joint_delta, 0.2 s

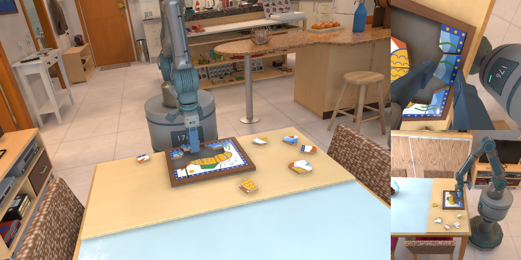R joints 1 23 131 0 37 -90, 380 -8 801, -20 0 -98, -98 2 20, 45. Torso joints 81. Base. Camera 1309 -118 1295, -89 12 -43, 19 98 -11

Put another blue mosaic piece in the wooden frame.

R500502499500499500495 B500500500
